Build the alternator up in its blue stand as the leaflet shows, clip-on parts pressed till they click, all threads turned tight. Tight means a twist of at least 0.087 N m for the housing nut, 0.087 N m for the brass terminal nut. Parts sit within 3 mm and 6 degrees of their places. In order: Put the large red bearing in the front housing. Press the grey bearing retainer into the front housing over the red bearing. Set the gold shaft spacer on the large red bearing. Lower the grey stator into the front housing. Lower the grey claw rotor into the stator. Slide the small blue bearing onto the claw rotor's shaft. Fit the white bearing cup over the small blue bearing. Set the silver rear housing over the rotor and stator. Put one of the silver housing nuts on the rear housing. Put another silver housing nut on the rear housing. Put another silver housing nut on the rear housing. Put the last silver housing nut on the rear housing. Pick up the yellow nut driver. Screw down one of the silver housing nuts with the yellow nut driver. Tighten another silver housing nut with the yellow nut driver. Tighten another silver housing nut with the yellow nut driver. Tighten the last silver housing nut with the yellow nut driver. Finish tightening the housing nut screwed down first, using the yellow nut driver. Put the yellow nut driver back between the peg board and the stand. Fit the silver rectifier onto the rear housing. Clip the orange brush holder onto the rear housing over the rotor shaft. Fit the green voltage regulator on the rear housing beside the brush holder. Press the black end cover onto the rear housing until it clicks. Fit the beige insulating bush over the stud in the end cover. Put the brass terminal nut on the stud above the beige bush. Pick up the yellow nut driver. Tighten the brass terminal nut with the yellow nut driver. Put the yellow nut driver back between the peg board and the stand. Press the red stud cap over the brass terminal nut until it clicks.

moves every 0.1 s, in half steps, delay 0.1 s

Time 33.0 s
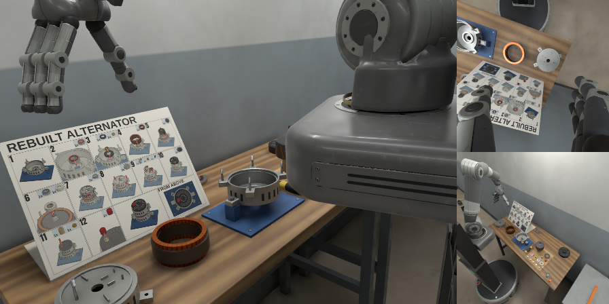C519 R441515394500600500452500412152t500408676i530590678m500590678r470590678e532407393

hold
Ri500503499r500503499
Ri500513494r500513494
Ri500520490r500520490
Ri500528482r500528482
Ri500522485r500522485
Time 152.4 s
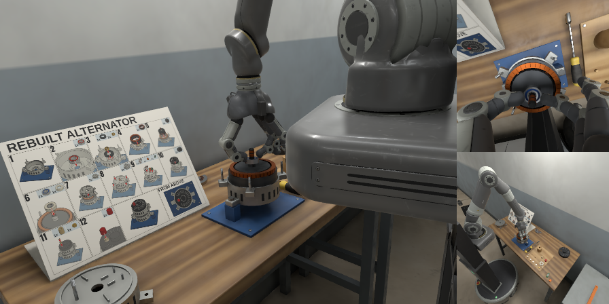C519 R510572455500600500589500545027t500473658i530594676m500523660r470594676e536416416

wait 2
R500500500t500503499m500496498
R500498500t500501499m500498499
Rt500499500m500501500
Rt500498500m500502500
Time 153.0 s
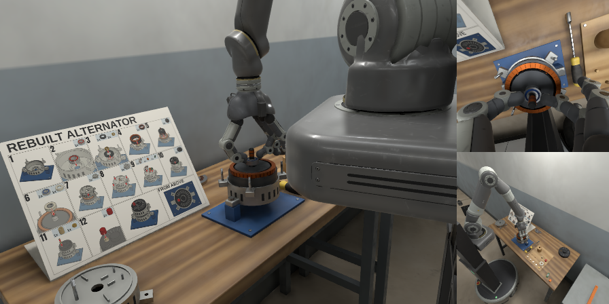C519 R510572455500600500589500545027t500473658i530594676m500523660r470594676e536416417

Rt500496500m500504500
Ri500511494m500504500r500511494
R500498500i500520489r500517491
R500496500i500520489m500502500r500517491
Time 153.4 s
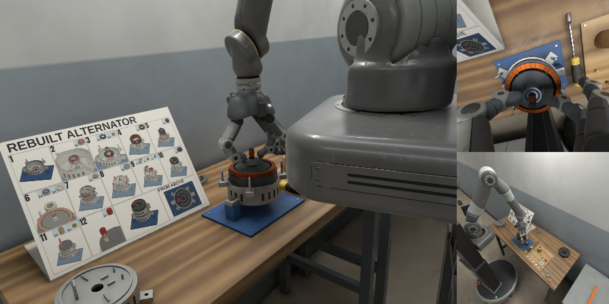C519 R510572455500600500589500545034t500470658i530603672m500527660r470603672e536416416

R500494500i500515490r500516490
R500494500i500512491r500514490
R500494500i500509493r500511491
R500496500i500507495r500507494
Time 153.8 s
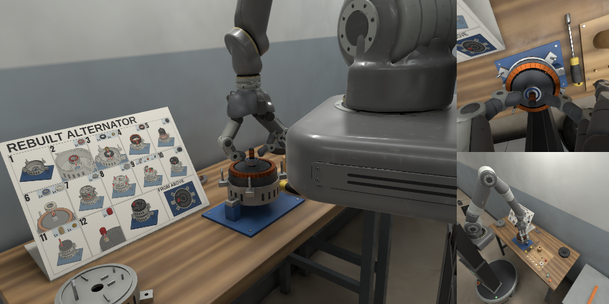C519 R510571456500600500589500545036t500469658i530620661m500528660r470620661e536415416

hold
Ri500501499r500504496
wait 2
R500494500t500496499i500502498m500505500r500504496
R500488500
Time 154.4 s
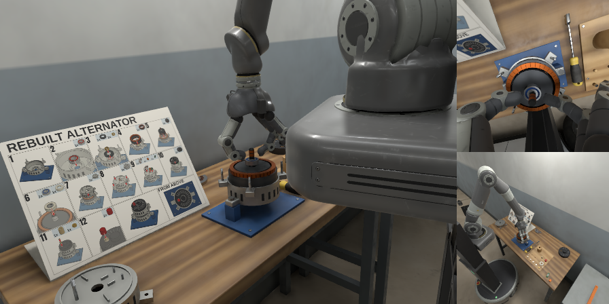C519 R510570456500600500589500545036t500469658i530623658m500528660r470622660e536415415

R500474500
R502462499t500498500
R508454504500498500500
R514454510500494500500
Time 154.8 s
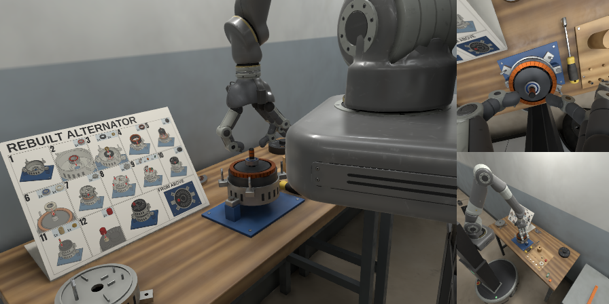C519 R511564456500600500589500545045t500465657i530623659m500533660r470622660e538412411

R528468522500490500500
R545488536499488498500
R562510547497484499500e529512532
R573526556498480501500e535520550
